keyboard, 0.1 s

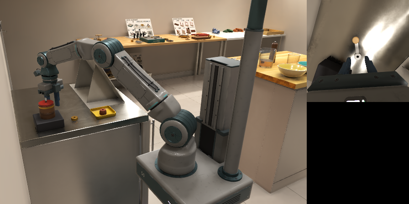R -462 512 1159, -1 100 0, 44 0 90, 42. Base. Camera 552, 1 38 92, 100 -3 0

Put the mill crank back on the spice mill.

> f7
